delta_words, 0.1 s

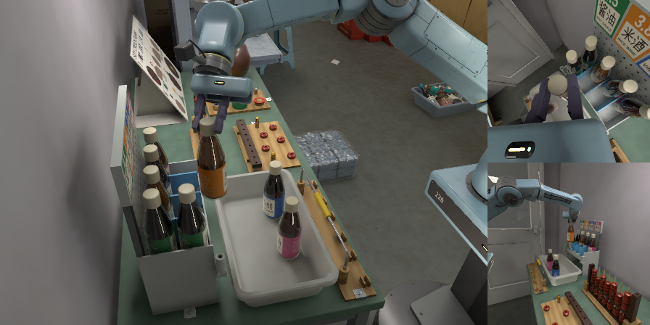R -82 353 572, -20 60 -78, -97 0 25, 27. Base. Camera 726, -1 61 79, 100 2 0

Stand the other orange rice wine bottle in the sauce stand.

R left 27 down 3 near 5 ccw 2 close 10
